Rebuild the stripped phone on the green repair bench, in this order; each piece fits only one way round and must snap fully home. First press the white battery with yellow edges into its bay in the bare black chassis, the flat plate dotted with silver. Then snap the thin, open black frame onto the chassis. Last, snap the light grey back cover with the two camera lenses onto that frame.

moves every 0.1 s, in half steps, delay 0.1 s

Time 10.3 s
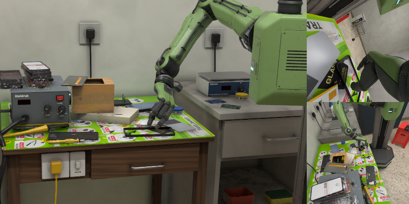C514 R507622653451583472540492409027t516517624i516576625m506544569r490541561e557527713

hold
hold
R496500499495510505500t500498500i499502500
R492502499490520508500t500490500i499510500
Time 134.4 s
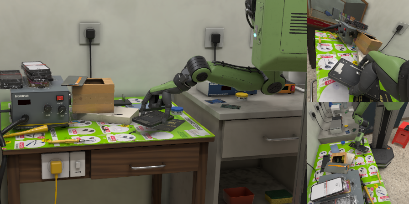C514 R504618661477597489417486554048t515503624i515589625m506544563r489542556e604590681

R412490483490510500500
R414490483490508500500
R414490481487506502500
R414492479487506504500
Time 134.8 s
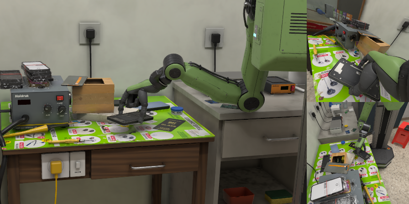C514 R485617657477596484421492561048t515503624i515589625m506544563r489542556e584599665

R415496477485506505500
R417498475485506505500
R419500474484506507500
R419500474482506509500
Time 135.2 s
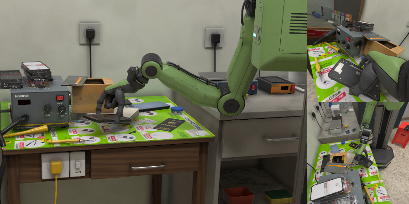C514 R466616651474593474424497565048t515503624i515589625m506544563r489542556e567600656

R431500476484506509500
R445500480486504508500
R461508489
R474514496495500503500
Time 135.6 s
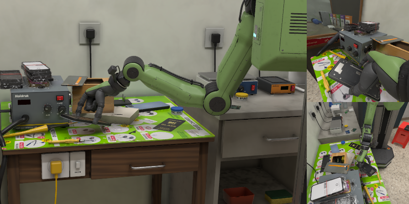C514 R451616645467588466427500569048t515503624i515589625m506544563r489542556e556598649

R486520500497500504500
R490520498497500504500
R494520497
R496518497498500502500
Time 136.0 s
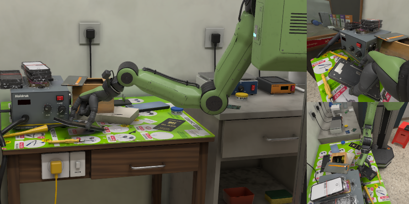C514 R446620644465586464428500569048t515503624i515589625m506544563r489542556e554597648

R498518498498500502500
R498518498498500502500
R498518498498500502500
R498516498498500502500
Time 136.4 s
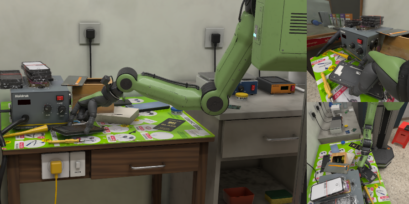C514 R446624644464586463428500569048t515503624i515589625m506544563r489542556e554598647

R500508498
R500502498
hold
R500502500
Rt501515500i501485500
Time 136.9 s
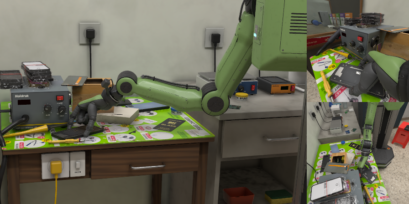C514 R445626643464585462428500569048t515504624i515589625m506544563r489542556e555598647

Rt500505500i500495500
Rt500499500i500501500
R500500502t500498500i500502500
R500498502t500496500i500503500
R500496502t500496500i500503500
R500490500
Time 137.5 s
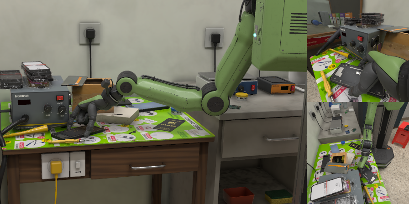C514 R445627643464585462428500569052t515501624i515592625m506544563r489542556e555598647

R504478499500500500500i500502500m500499505r500499504
R510468500503500496500m500500506r500499505
R520470514506500487500m500500506r501499505
R529478529510502475500m500500506r501499505
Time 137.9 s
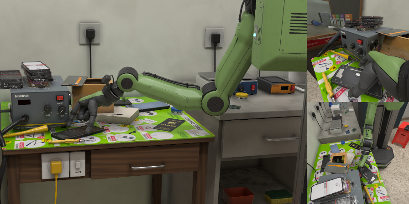C514 R446623643464585462428500569056t515498624i515595625m506544565r489542558e555598647

R534484540512502468500m500499505r501499505
R533490542512502468500r500499504
R526500537511502473500m500500502
R517514529508502479500
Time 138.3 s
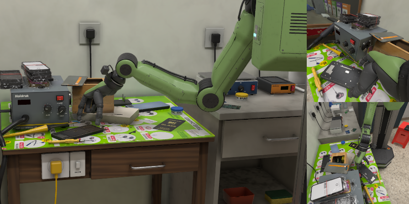C514 R453619650480593469429508570056t515498624i515595625m506543573r490540564e551595652

R505524517
R497526508
R497518504500500500500
hold
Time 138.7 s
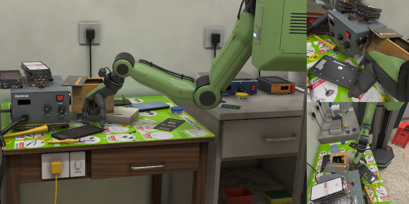C514 R456623655491596473431514571056t515498624i515595625m506543574r490540566e550594653

hold
hold
R512500492500500502500
R523500484497500504500
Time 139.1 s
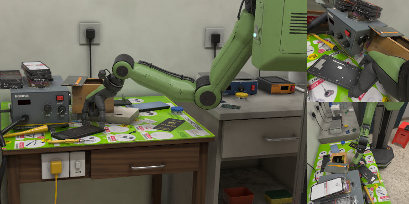C514 R456624656491596473431514571056t515498624i515595625m506543574r490540566e550594653

R528500480
R526500480495500503500
R524500480495502503500
R522500479495502503500i501499500
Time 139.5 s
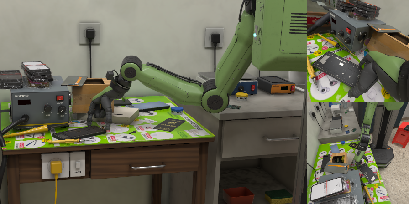C514 R462624652488595471431514571057t515498624i514596625m506543574r490540566e555597653

R520502479495500505500i501498501
R520500481495500505500
R517496483
R513490486498500502500
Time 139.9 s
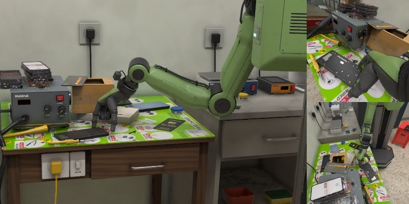C514 R466624648485593468431514572057t515498624i515596626m506543574r490540566e561599651

R505478493500500500500
R500472500i500499500
R498478502502500498500
Ri500501499
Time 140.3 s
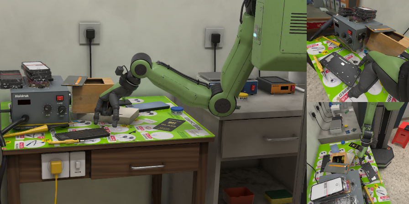C514 R467619647485593468431514571056t515498624i515594626m506543574r490540566e561599651

hold
hold
R513502504502500498500
R527506509505500497500
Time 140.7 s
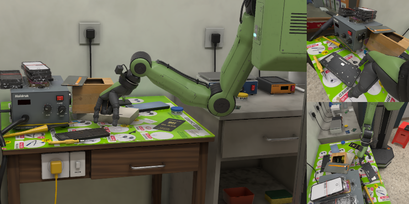C514 R467619647486594468431514571056t515498624i515595625m506543574r490540566e560599651

R531510509505500497500
R525512508503500496500
R515516505
R506520501
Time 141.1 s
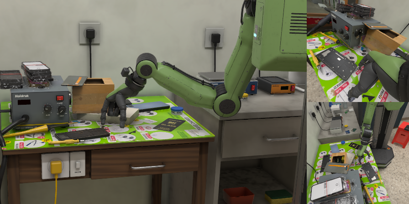C514 R473621649488595470432514572056t515498624i515595625m506543574r490540566e565600653

R502518500
R500512500
R500506500
hold
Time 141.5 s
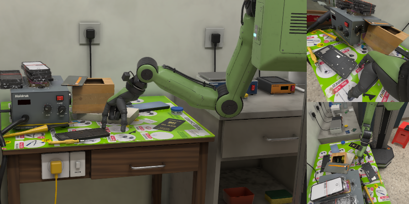C514 R474625649488595470432514572056t515498624i515595625m506543574r490540566e567601653

hold
R508500491497500504500
R515500484497500506500i499500501
R519500483495500505500
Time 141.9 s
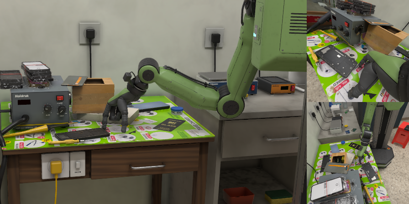C514 R475625648487594469431514571056t515498624i515596625m506543574r490540566e568601653

R519500483495502505500
R520502481495502507500i500499500
R520502481495500507500
R519502483495500505500
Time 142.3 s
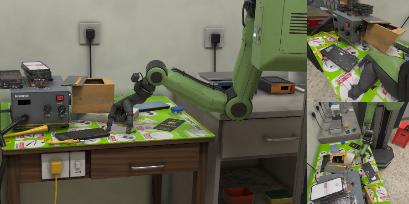C514 R479625644482592466431513571057t515498624i515596626m506543574r490540566e574602652

R517500483493502505500
R518500481493502505500
R518500481493502505500
R513494486
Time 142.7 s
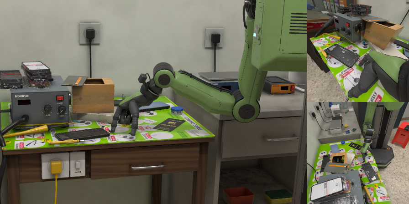C514 R483625641478590462431514571056t515498624i515596626m506543574r490540566e580603650

R506488489498500502500
R496490485495500505500
R491494482493502507500
R492498486
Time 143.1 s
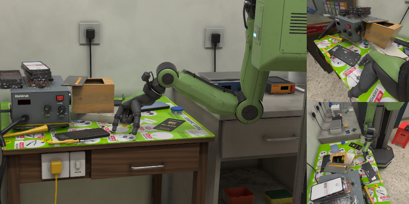C514 R483623638476588459431514571056t515498624i515596626m506543574r490540566e582604648

R497498495
hold
hold
R494496509505498497500
R488490520510498492500
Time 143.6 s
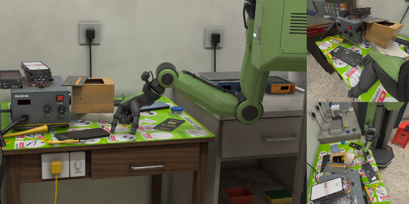C514 R482622637474587458432514572056t515498624i515596626m506543574r490540566e582604647

R485492528510498490500
R487496528510498490500
R487498526510498490500
R490498525510498492500
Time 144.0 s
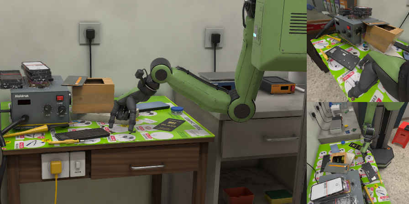C514 R480621642480591464431514571056t515498624i515596626m506543574r490540566e575603650

R493500515
R497500506502500498500
R500500500500500498500
hold
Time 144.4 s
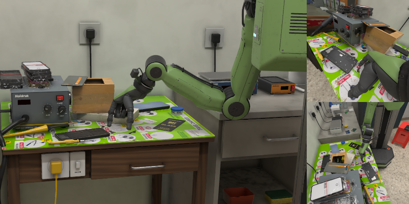C514 R479621645485593467431514571056t515498624i515596626m506543574r490540566e572602652

R500500500
R500500498500500502500
R505502483495502507500
R507504469488502512500
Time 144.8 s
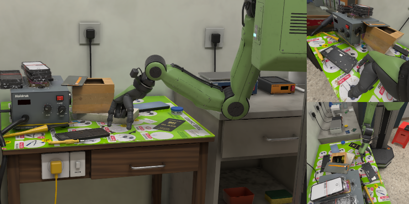C514 R479621645485593467431514571056t515498624i515596626m506543574r490540566e572602652

R507510471490502512500
R505516481493502507500
R501518492495502503500
R500514498
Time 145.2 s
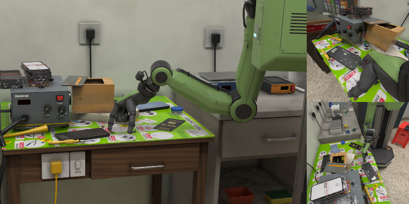C514 R480623640478589461431514571056t515498624i515596626m506543574r490540566e577603649

hold
hold
hold
R504502501
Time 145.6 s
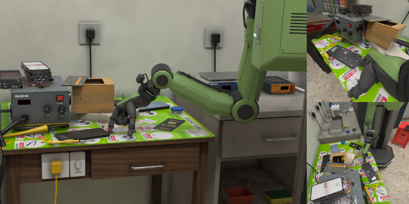C514 R480625639477589460431514571056t515498624i515596626m506543574r490540566e578604649

R510502502
R514500502502500498500
R513500504
R511500504503500496500
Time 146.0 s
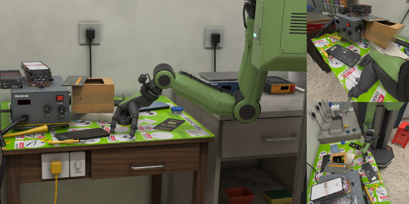C514 R482625640477589461431514571056t515498624i515596626m506543574r490540566e580604649

R510500504
R509500506503498496500
R509500508503498496500
R509500508503500496500
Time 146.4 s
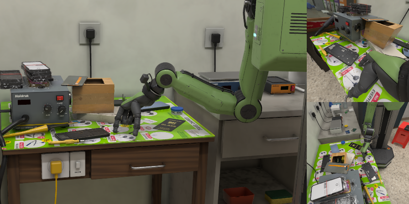C514 R484625641479590462431514571056t515498624i515596626m506543574r490540566e581604650

R509500508503500496500
R505500507503500496500
hold
hold
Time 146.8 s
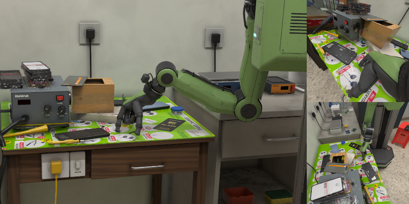C514 R486625643482592464432514572056t515498624i515595626m506543574r490540566e581603652

hold
R505500495498500502500i500500499
R510500492
R511500498
R509500506502500498500
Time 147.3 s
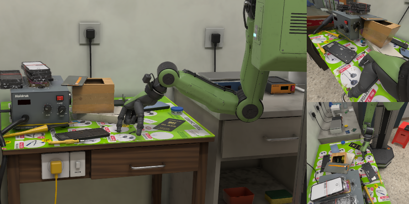C514 R487625642481591464431514571056t515498624i515595625m506543574r490540566e583603651

R508500510505498497500
R508500510505498495500i500500501
R508500512505500495500
R506500513505500495500
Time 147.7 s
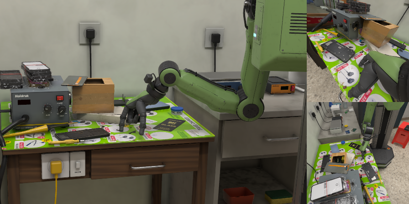C514 R489625644484593466431514571056t515498624i515596625m506543574r490540566e584603653

R506500513505498493500
R504500515505498493500
R502500514505500495500
R500500514505500495500
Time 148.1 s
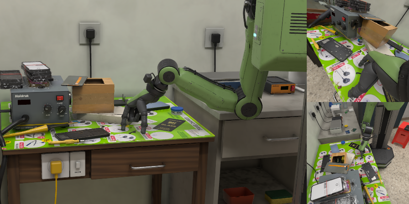C514 R490625648488595470431514571056t515498624i515595626m506543574r490540566e582603655

hold
R499500504
hold
hold
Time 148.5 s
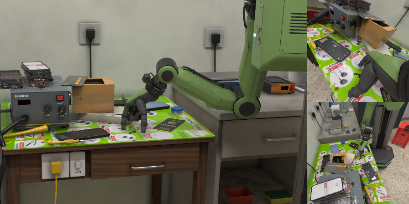C514 R490625649490595472431514572056t515498624i515595626m506543574r490540566e581602656

R500492500502496498500
R500484500507492497500
R499486506511484496500
R498494512517476495500
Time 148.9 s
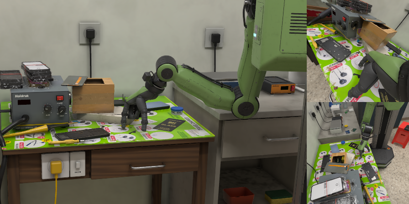C514 R490623649492596473430513570056t515498624i515595626m506543574r490540566e580602657

R499498516519472493500
R499498516522472492500
R501498516520472491500
R501500516520472491500
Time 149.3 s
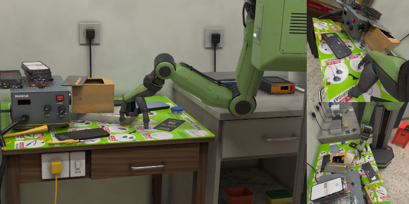C514 R490623654501599488416508554056t515498624i515595626m506543574r490540566e578601658

R501500516520472491500
R499500516520470491500
R499500516520470491500
R501500516520472491500
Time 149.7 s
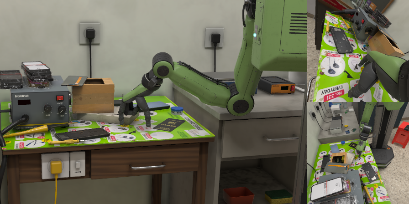C514 R491623658509600505407507536056t515498624i515595626m506543574r490540566e577601660

R503500517520472491500
R502500514520472491500
R502500514518472491500
R502502514518472491500
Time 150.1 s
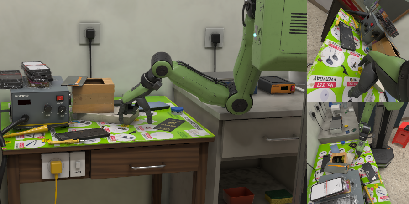C514 R491623662513597521402509517056t515498624i515595626m506543574r490540566e576600662

R502506514516476491500
R502508511511482494500
R501510506507490497500
R502512502
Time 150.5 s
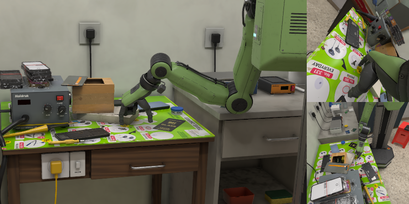C514 R492624665513593533401513502056t515498624i515595626m506543574r490540566e576600662

hold
hold
hold
R497500493498502500500
R494500489496502499500
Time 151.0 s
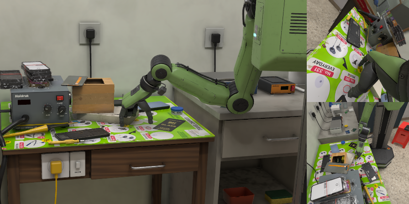C514 R492625665513593533401514502056t515498624i515595626m506543574r490540566e577600663

R494500487496502499500
R495502485496500499500
R495502485496500499500i501500499
R494500487496500499500
